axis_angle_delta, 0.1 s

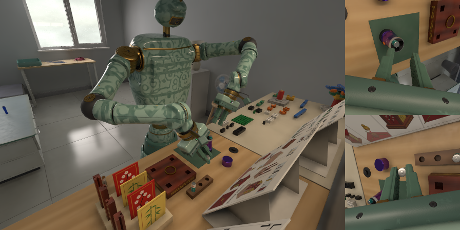R 555 -206 133, 31 46 -83, 8 -88 -46, 13. L 459 -9 165, -5 -48 -88, -31 -83 47, 29. Base. Camera 824 -609 533, -67 59 -45, 66 76 1

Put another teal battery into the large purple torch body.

right position: -0.3 1.6 1.5; rotation: 0.79 0.44 0.43 9.2; gripper: 0.0
left position: 0.5 1.4 1.4; rotation: -0.93 0.34 0.11 8.9
base: 0.0 0.0 0.0
